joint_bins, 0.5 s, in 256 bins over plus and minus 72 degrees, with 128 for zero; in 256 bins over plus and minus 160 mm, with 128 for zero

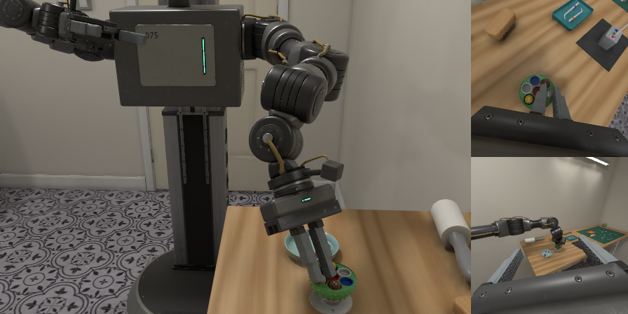R joints 125 49 -112 144 0 -30 -83, 442 -46 360, 50 86 -7, 85 -47 25, 110. L joints 86 20 -78 44 -70 -40 -44, 791 341 64, 51 33 -80, 55 -84 0, 13. Torso joints 675. Camera 1322 260 474, -92 -8 -39, -8 100 -2

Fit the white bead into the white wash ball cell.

128 128 128 128 128 128 128 255 132 129 131 124 119 130 130 1 128
